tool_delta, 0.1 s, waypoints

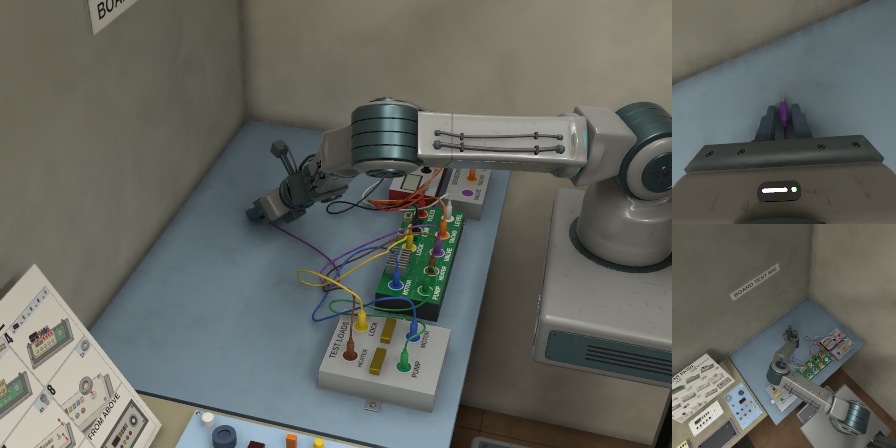R -140 991 1416, -60 65 47, 63 1 78, 22. Base. Camera 1008, 1 58 81, 100 -1 0

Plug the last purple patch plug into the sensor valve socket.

R499500501 B500500500
